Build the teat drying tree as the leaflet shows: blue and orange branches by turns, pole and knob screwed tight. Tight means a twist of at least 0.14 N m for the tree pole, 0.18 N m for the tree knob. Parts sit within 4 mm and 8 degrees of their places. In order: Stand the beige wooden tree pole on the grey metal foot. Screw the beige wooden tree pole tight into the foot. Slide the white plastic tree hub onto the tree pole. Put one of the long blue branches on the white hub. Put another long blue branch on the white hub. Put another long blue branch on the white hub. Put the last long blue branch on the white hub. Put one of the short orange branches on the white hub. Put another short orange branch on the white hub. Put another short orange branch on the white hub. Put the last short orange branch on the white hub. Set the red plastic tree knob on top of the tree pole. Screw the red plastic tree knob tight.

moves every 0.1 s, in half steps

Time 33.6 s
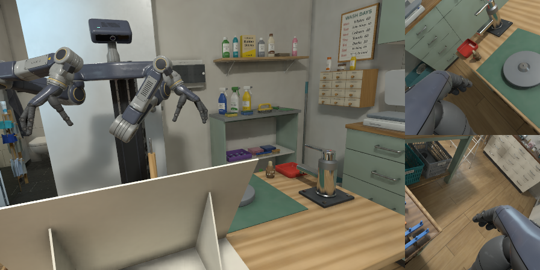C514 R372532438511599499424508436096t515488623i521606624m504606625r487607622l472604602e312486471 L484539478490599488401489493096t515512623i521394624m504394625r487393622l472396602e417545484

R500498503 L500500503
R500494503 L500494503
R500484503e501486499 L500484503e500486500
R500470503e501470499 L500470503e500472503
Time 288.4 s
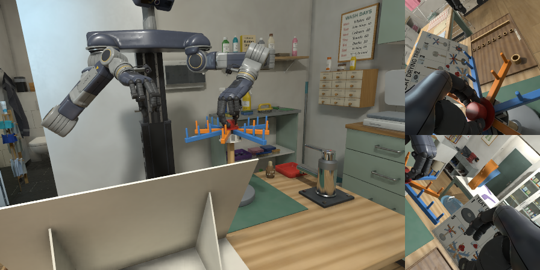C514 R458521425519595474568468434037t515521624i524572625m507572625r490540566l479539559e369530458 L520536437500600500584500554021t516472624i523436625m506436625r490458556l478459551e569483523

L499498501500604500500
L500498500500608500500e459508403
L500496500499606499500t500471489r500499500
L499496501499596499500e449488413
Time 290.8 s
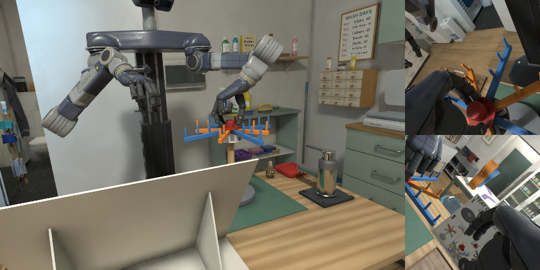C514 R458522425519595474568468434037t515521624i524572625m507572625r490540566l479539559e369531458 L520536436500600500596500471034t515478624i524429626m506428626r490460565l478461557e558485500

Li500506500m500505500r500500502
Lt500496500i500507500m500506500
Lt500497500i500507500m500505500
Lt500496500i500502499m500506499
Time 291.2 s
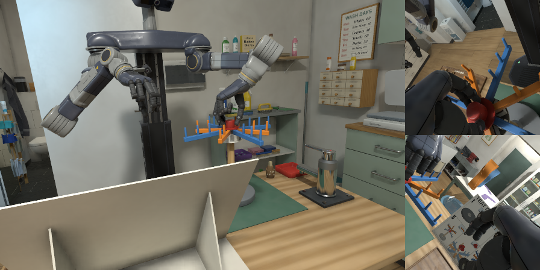C514 R458521425519595474568468434037t515521624i524572625m507572625r490540566l479539559e369531458 L520536437500600500596501471025t515474624i524434626m506434626r490460566l478461559e558485500

Lt500495499i499505499m500503499
Lt502482494i498511496m500508496r500500498l501500498
Lt503470489i497517494m499513494r500500497
Lt503468487i497519493m499515493l501499497
Li497519493m499516493r500500497
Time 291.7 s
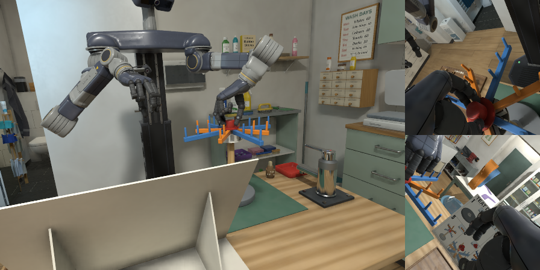C514 R458522425519595474568468434037t515521624i524572625m507572625r490540566l479539559e369531458 L520536437500600500596501471021t515472624i524435626m506436625r490460563l479460556e558485500

L497498503500506500500t503476492i498516495m500512496r500500497l501500498
L497498503500512500500t503478493i498515496m500510496l500500498
L497500503499518499500r500500497l500500498
L499500504499526499500t502474491i497516495m500511495l500500498
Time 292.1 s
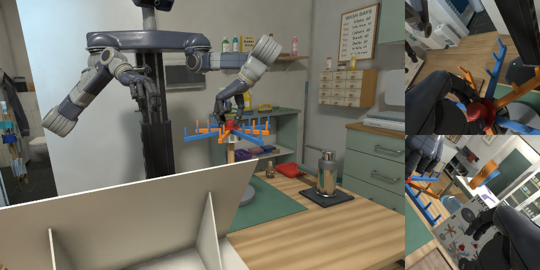C514 R458522425519595474568468434037t515521624i524572625m507572625r490540566l479539559e369531458 L520536437500600500592500461022t517473624i524435626m506437625r490460560l479460554e557485498

L499500504500532500500t502471489i497518494m500512495r500499497l500499498
L499500504500534500500t501468487i497519493m500513494l500499498
L500498503500534500500r500499498e475490469
L500498503501534499500t498468487m500512495r500499498l500499499
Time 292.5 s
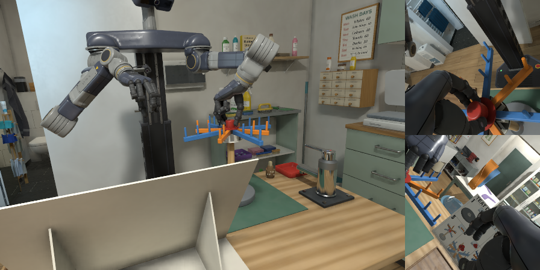C514 R457522425519595474568468434037t515521624i524572625m507572625r490540566l479539559e369531458 L520536436499600500580501439020t521472624i524435626m506438624r490459557l478459552e552484492

L500498506500528497500i497520493l500499499
L500498506499520499500
L503498506500512500500t493468487m500510495r499498499
hold
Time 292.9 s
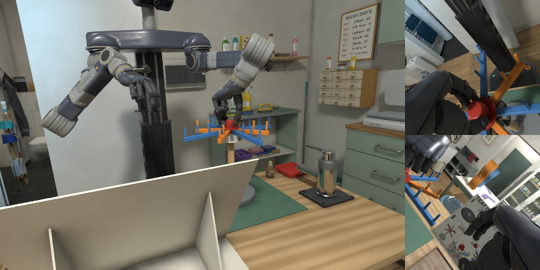C514 R457522425519595474568468434037t515521624i524572625m507572625r490540566l479539559e369531458 L519536436499600500572501430020t523472624i523435626m505439624r490457556l478458551e550483489

Lt491469487
hold
L501498504500500500500t489469487
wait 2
Lt489469487
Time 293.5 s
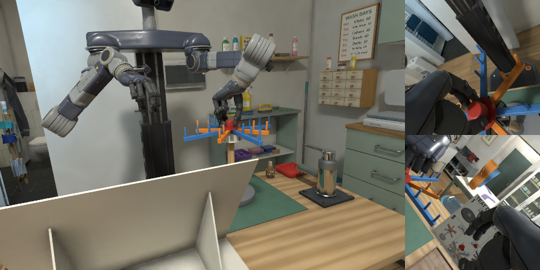C514 R457522425519595474568468434037t515521624i524572625m507572625r490540566l479539559e369531458 L520536436499600501572501431020t521471624i523435626m505439624r489457556l478458551e550484489

L500498503500500500500
Lt488469487
hold
hold
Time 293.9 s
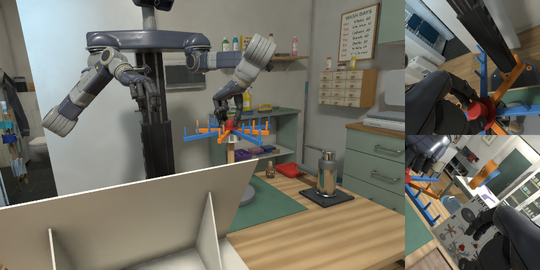C514 R458522425519595474568468434037t515521624i524572625m507572625r490540566l479539559e369531458 L520536436499600501573501431020t520471624i523435626m505438625r489457556l478458551e550484489

Lt490470487i498519493m501510495
L499498504499504499500t494486496i499509497m501505498
Lt500501500i499500500m499500500
L500498506500504497500t500502500i500498500m500499500
